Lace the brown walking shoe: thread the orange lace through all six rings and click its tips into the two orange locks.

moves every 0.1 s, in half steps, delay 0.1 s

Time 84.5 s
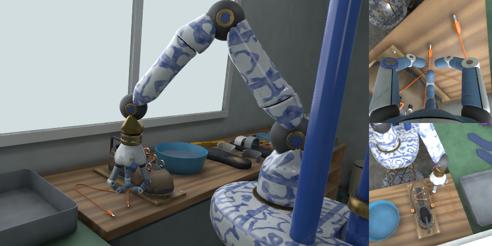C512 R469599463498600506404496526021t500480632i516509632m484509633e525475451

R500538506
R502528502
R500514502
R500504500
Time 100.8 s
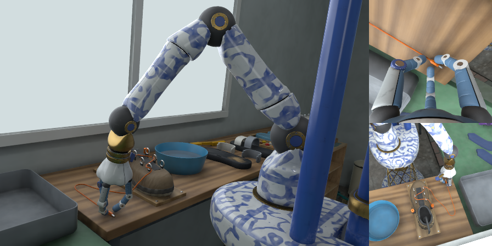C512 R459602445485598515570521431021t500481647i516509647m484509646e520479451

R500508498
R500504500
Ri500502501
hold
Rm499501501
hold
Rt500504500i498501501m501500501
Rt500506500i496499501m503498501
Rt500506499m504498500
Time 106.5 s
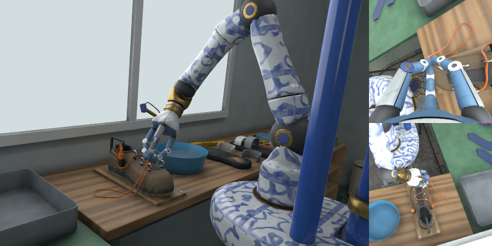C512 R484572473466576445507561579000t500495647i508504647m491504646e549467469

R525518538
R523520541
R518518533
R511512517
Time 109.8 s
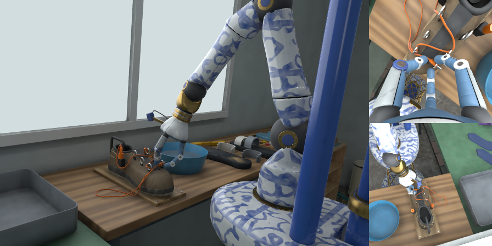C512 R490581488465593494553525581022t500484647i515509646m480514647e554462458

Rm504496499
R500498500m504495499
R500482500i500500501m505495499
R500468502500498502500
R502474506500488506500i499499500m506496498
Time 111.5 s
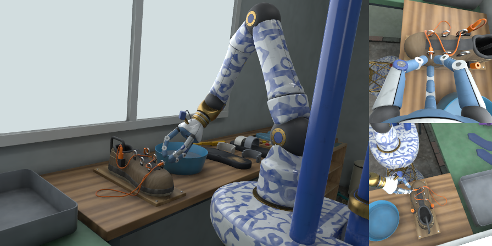C512 R497580495444571457457519588016t500484647i514508647m486508647e555469480

hold
hold
hold
R496506502493498492500
R492512503487498487500
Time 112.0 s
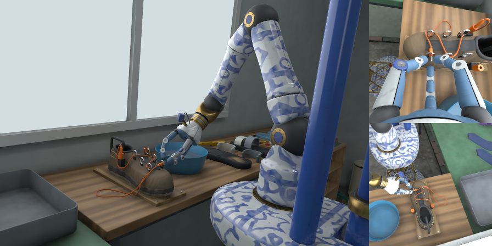C512 R496581495444571457457519588016t500484647i514508647m486508647e554470481

R490514501491498489500
R494510496t500503500i497498500m503499500
R496504496500500500500t500503499i496498498m504498498
R498502496t500507497i492495496m508495496
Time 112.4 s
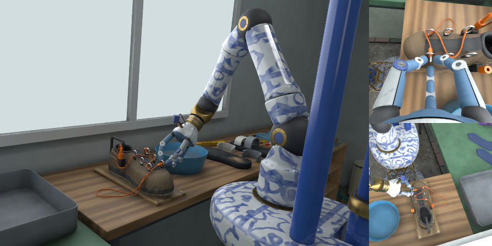C512 R495584495449572452457527586015t500485647i513508647m486508647e550473484

Rt500501499i498499499m501499499
Rt500503499i496498499m503498499
Rt500505498i494496497m505497498
Rt500507497i491494495m508496496
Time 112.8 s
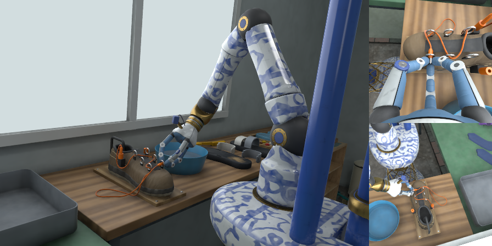C512 R494584494449572452457527586006t500488646i509506645m491505645e550473484

Ri493494495
Rt500506497i493494495
Rt500504499i496496498m501500500
Ri497496498
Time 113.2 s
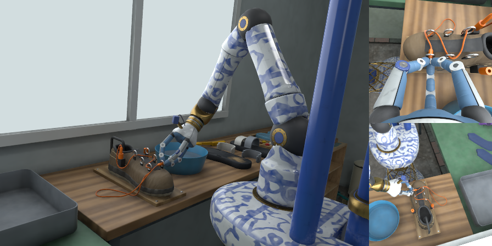C512 R494584494449572452457527586001t500490645i507505645m494503643e550473484

Rt500504498i497495498
R502500504i496495497m501499499
R511498515
R526496526
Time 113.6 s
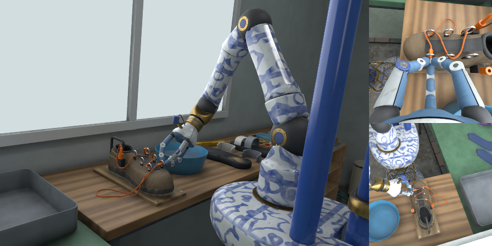C512 R495584494449572452457527586002t500490646i508505645m494504644e550473484

R540494533500504496500
R552492534501508492500
R566490534503512490500
R574490531503516488500
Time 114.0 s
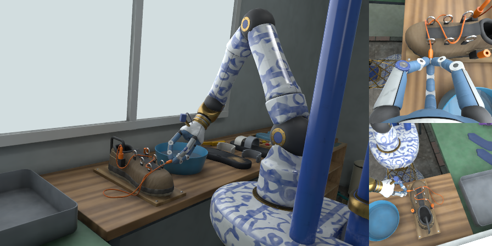C512 R503583501450573454461528588002t500490645i508505645m494504644e553472484

R578492527501518488500t500505498i495494497m502498499
R578496523501516488500t500506497i494493496m504498498
R580498521503516488500t500507497i493493495m505497497
R578498521503516488500
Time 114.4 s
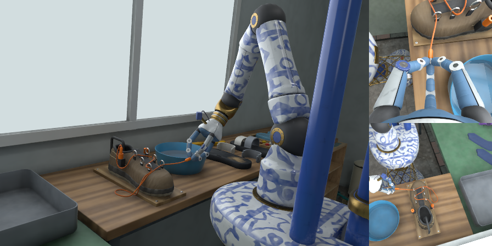C512 R519581507451578462474529592002t500490646i508505645m494503644e560469481

R565502518503514488500i493493495m503498498
R547512513503512490500i493492495
R516538499503508490500t500505497i495493496m502499499
R489560491505502490500t500504498i497494497m500499500
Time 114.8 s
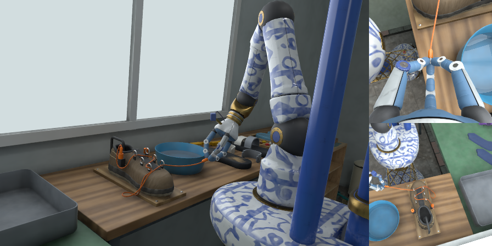C512 R533582511453583469487528595001t500490646i508505645m494503643e564467480

R477572488505500492500i496494497
R477572488506500494500t500506497i495493496m502499499
R487556493t500507496i494493495m503498498
R496538496t500505497i495494496
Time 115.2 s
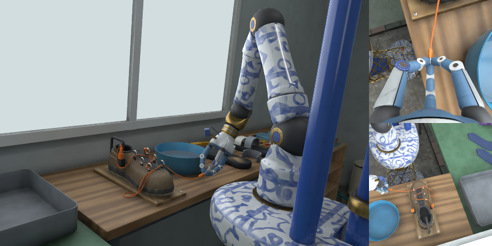C512 R530597509458586472489526596002t500489646i508504645m494503644e559472487

R500518500t500502499i498498499m501499499
Rt500499500i501500500m499500500
Rt500499500i501501500m498501500
Rt500498500i502501500m498501500
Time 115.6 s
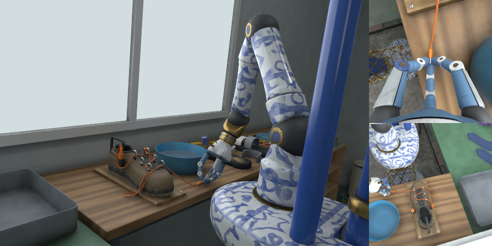C512 R529602508458586473489525596003t500489646i509505645m494503644e558475490

Rt500497500i502501500m497502501
Rt500496500i504502500m496502501
Rt500496500i504502500m496503501
Ri504502501m495503502
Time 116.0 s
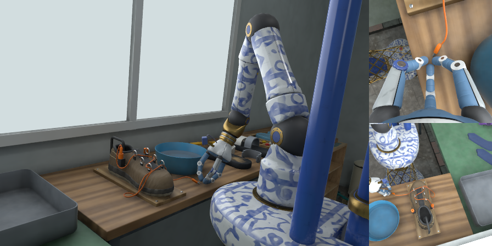C512 R529602508458587473490525596009t500485646i511506645m491505644e558475490

Rt500498501i503502501m496503502
Rm496502502
hold
Rm498501500
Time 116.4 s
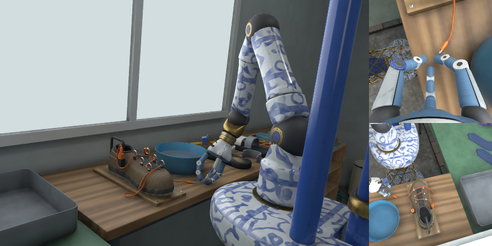C512 R529602508458587473490525596018t500482647i515509646m486508646e558475490

Ri501500500m499501500
hold
hold
hold
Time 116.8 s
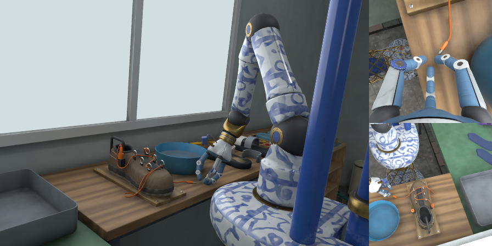C512 R529602508458587473490525596020t500482647i516509646m485508646e558475490

hold
hold
R500498500500502498500
R500494500496514494500
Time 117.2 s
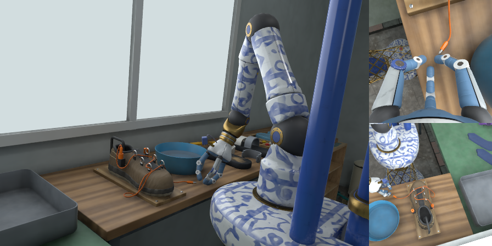C512 R529602508458587473490525596020t500482647i516509646m485508646e558475490

R500490498493526490500
R498490498493530488500
R496492500493528488500
R494496500491530491500
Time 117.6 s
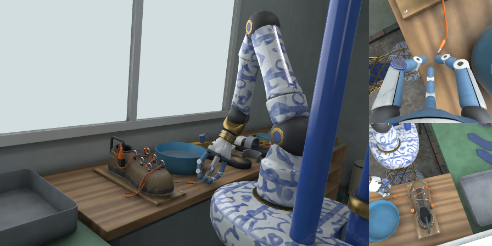C512 R529600508459588476506529595020t500482647i516509646m485509646e557473487

R488498501491536489500
R480498499489554483500
R472498500485572479500
R468498500483584479500
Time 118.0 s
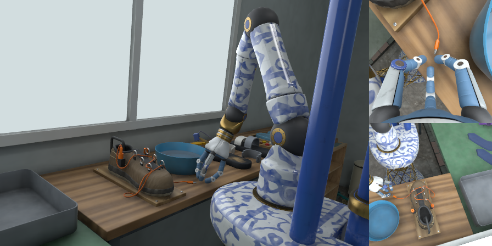C512 R527600509461590481536534587020t500482647i516509646m485509646e555471483

R468500502483590481500
R466500500485590483500
R468500500487586485500
R474500500489572491500
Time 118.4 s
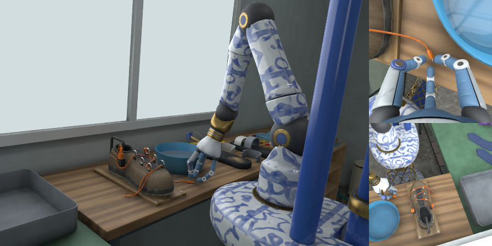C512 R520600509465594492584535542020t500482647i516509646m485509646e549470477

R482500501494554494500
R488504501496536496500e481502487
R492508501498520498500
R496514500
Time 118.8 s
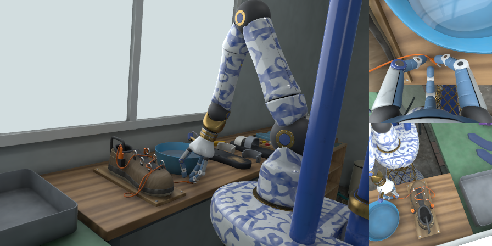C512 R515600509469595500595531501020t500482647i516509646m485509646e545469472

R500516500500502500500
R500510500
hold
R500502500i500501501
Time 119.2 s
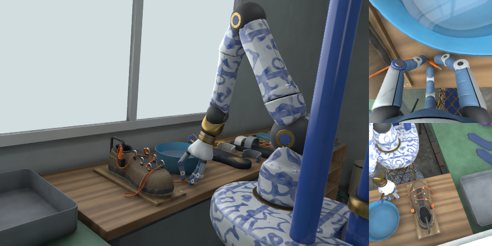C512 R515603510469595501595531497019t500482647i516508646m485508646e543471474

Rm499501501
Ri501502501
R498500498m499502501
Ri501502501
R498502498i501502501
R496504500t500503500i498500501m501500501
Rt500506500i496498501m503498501
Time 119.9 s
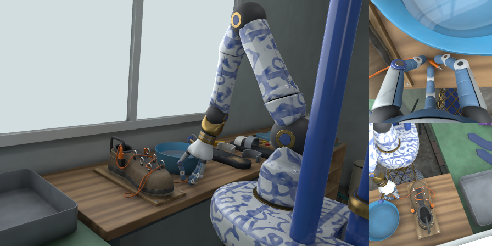C512 R515603509469595501595531497020t500482647i516509646m485509646e543471474

hold
Rt500506500i496498500m504498500
Rt500506500i496498500m504498500
Rt500505500i496498500m504498500
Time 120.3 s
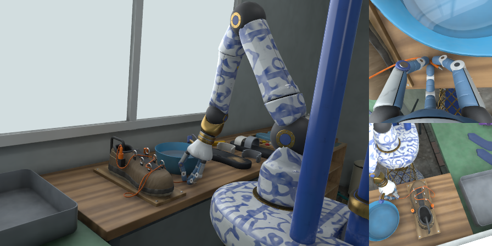C512 R514603509469595501595531497008t500489647i511506646m489506646e543471474

Rt500506499i496498500m502500500
Rt500506499i501501500m499501500
Rt500506500
R500504498t500503498i496499498m504499498
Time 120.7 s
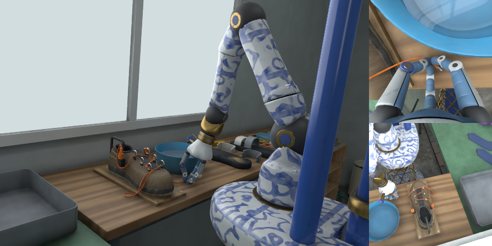C512 R514603510469595501595531497003t500494647i510505647m490505646e543471474

Rt500506496i491495496m509496496
Rm509495496
Rm508496497
R500502500
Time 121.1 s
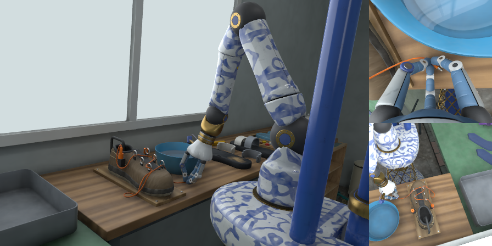C512 R514603509469595501595531497001t500494647i509504646m491504646e543471474

R500496500498500500500
R500492500
R500484500500500500500
R500476500
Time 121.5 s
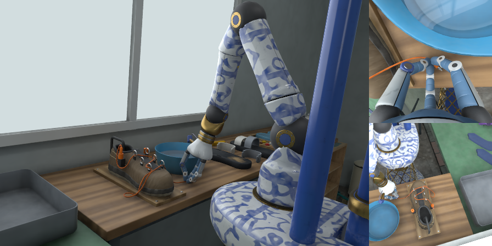C512 R514602509469595500595531497000t500494647i509504646m491504646e543471473

R500474500
R500476500
R500484500
hold
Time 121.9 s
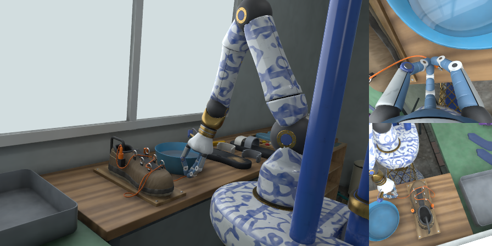C512 R514597509469595501595531497000t500494647i509504646m491504646e546468469

hold
hold
R496492498510480493500
R492484497519458487500
R488478495527438480500
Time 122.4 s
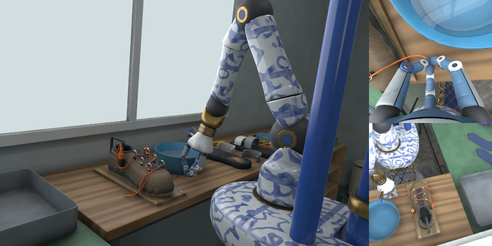C512 R514596509471596501596529503000t500494647i509504646m491504646e546467468

R485474493530424476500
R483470493530416470500
R483470493526416468500
R483470493522416464500
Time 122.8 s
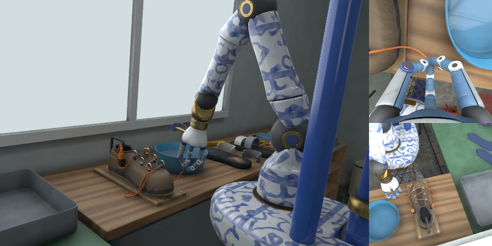C512 R512591508485598510583507556000t500494647i509504646m491504646e546465458

R485472493519416463500
R485472493515414461500
R485472493511416457500
R485472493507418455500
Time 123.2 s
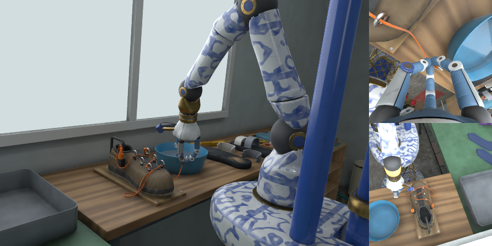C512 R509584507502598520532480593000t500494647i509504646m491504646e544465450

R483474491503420454500
R483476489499420450500
R481478489496420448500
R479480489492422448500
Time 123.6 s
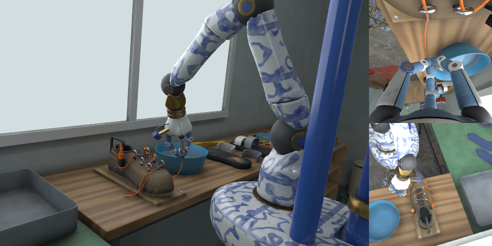C512 R506579505520593530466478591000t500494647i509504646m491504646e540466447

R479482487488424447500
R477484488486428443500
R475486486482430441500
R475488484478432441500
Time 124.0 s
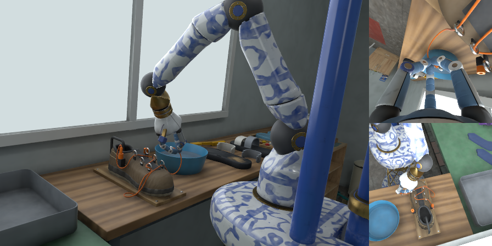C512 R502574503537584540419508557000t500494647i509504646m491504646e533470446

R475488484476434440500
R475492484474436436500e451534493
R473496484472442438500e451538493
R473500482477456451500
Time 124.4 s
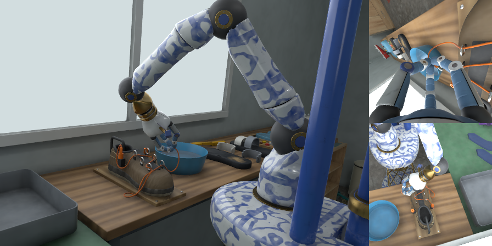C512 R497571500551572547416554509000t500494647i509504646m491504646e524476445

R471504480484474469500
R466510476493488484500
R464518472498496494500
R466520472
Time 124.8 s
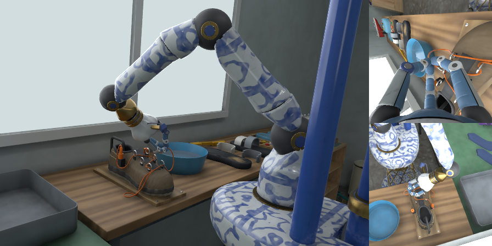C512 R490572495558564550433573483000t500494647i509504646m491504646e516483444

R470518476
R481510485
hold
hold
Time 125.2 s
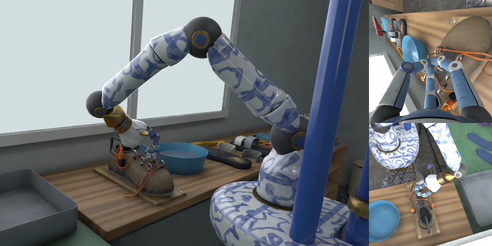C512 R484575490558564550434573483000t500494647i509504646m491504646e512487443

hold
hold
hold
hold
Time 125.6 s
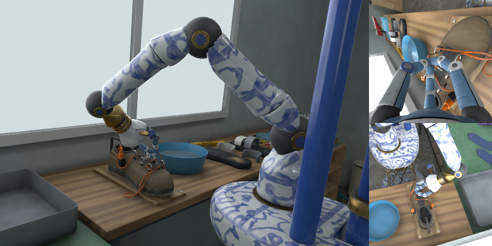C512 R484575490558564550434573483000t500494647i509504646m491504646e512487443

hold
hold
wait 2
R490504495496490500500
R481506491492480501500
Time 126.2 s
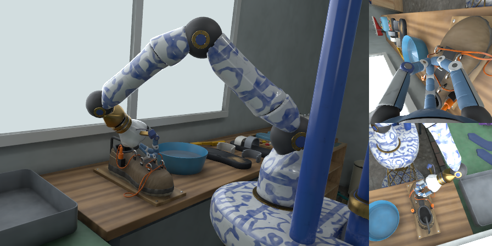C512 R484575490558564550434573483000t500494647i509504646m491504646e512487443

R479506491490476505500
R481506491489476509500
R487508493487474513500
R492506495485474519500
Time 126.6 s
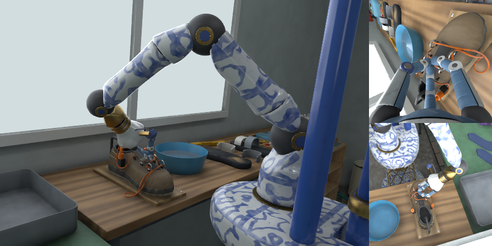C512 R480577489547569555435569468000t500494647i509504646m491504646e514485442

R496504498482478523500
R498502500481484521500
R500502500481490519500
R500502500481494519500
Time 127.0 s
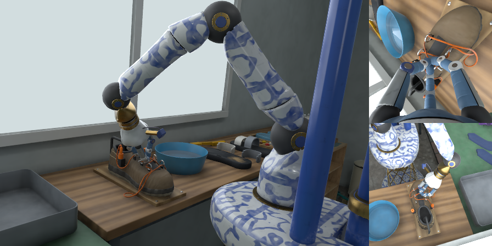C512 R478578488527581552433555450000t500495647i509504646m491504646e523477444

R502502500481496519500
R502502502481498517500
R500502502489500511500
R500502500496500504500
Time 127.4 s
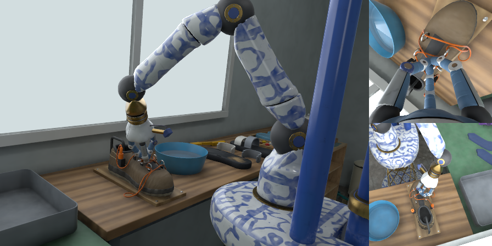C512 R478579488514590541428538441000t500494647i508503646m491503646e530471448

Rt500502498i495499498m504499498
Rt500495499i501503499m499503499
Rt500491500i505505500m495505500
Rt500491500
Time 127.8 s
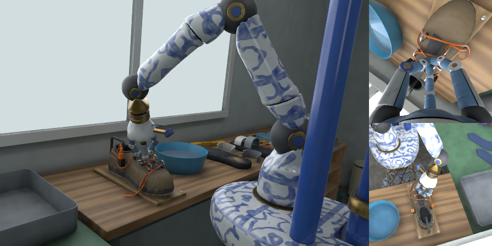C512 R478579488512591540428535441002t500492646i509503646m491503646e531471448

Ri506506501m495506501
Ri505506502m497505501
Rm498505501
Ri503505502
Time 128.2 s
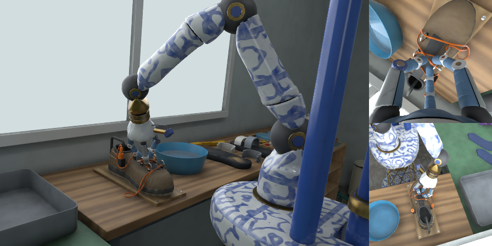C512 R478579488512591540428535441015t500484646i513506645m486507646e531471449

Ri503506502m499504501
R498500498
Ri503506502m500504501
hold
R498498498i502506502
R498486498m501503501
R498472498500498498500
R498474496501492492500i499503500m502501500
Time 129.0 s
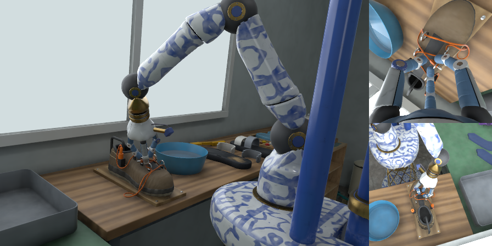C512 R478578488512591540428535441021t500484646i517510648m484510647e532471448

R496488494503482486500i498498499m501498499
R489498491502470478500i498496499m501497499
R487500487502462468500i498496499
R483504483503452458500
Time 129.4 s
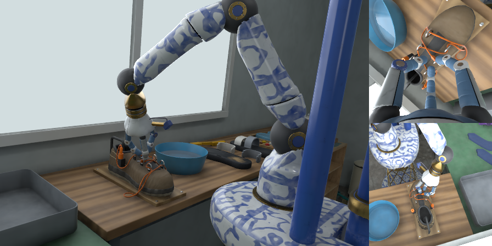C512 R477574487516589542440543432019t500484646i515511647m486510647e531471448

R480506477502442448500
R478508475500440442500
R478508475498442442500
R481508481497452450500i500499500
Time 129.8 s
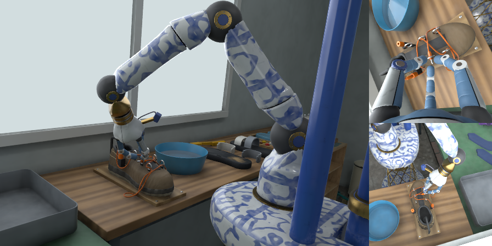C512 R473575483529581552489556418017t500484646i514509647m486508647e521478447

R487506487495464460500
R493506492496476472500
R498506498499484482500
R504512506499492490500
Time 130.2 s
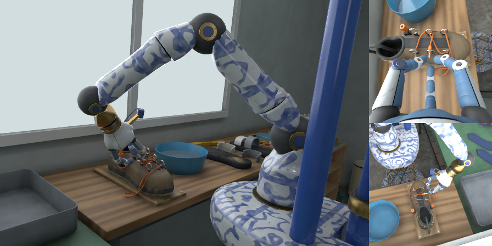C512 R470576480537573558529551419017t500484646i514508647m486508647e514485445

R507518512
R507514510
hold
hold
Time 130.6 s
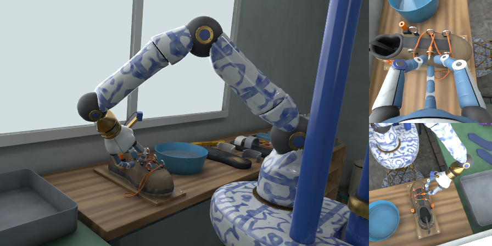C512 R471579481538571559534549420017t500484646i514508647m486508647e512487446

hold
R499508508493506492500
R497514514489510487500
R499516516491508491500
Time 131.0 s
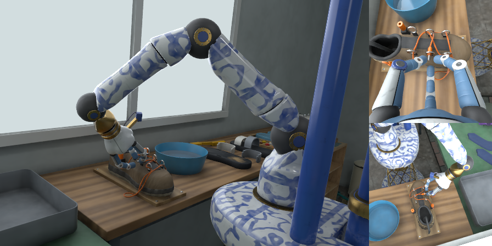C512 R471580482542571556534545417017t500484646i514508647m486508647e511488447

R505510510t500502500i497498500m502498500
R506504506i497498499m503498499
R502502504t500505498i493496496m507496496
Rt500501500i499500500m501500500
